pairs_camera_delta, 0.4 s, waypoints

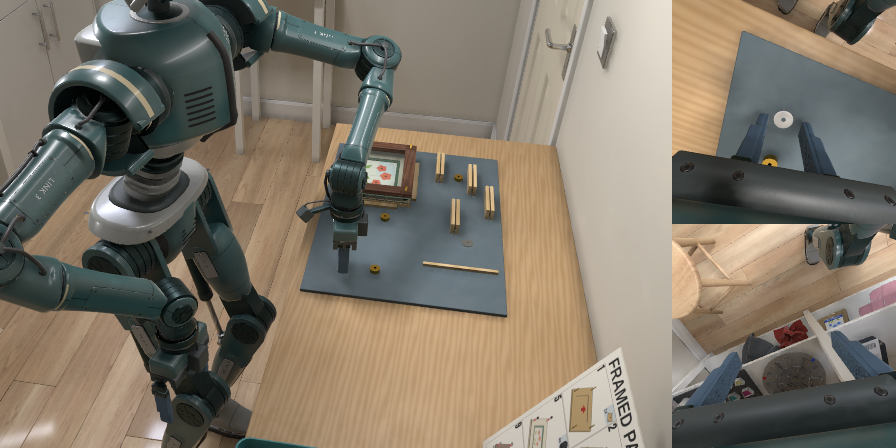R -261 286 1225, -4 79 61, 35 -56 75, 110. L 15 75 1480, -4 79 62, 1 -62 79, 38. Base. Camera 1003, 4 -79 -61

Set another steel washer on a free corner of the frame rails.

R: position x=+0 y=+0 z=+0 rotation rx=+0.4 ry=-0.2 rz=-0.3 | L: position x=-1 y=+13 z=+9 rotation rx=-0.3 ry=+0.4 rz=+0.6 grip=-1 | base forward=+0 left=+0 turn_left=+0.0
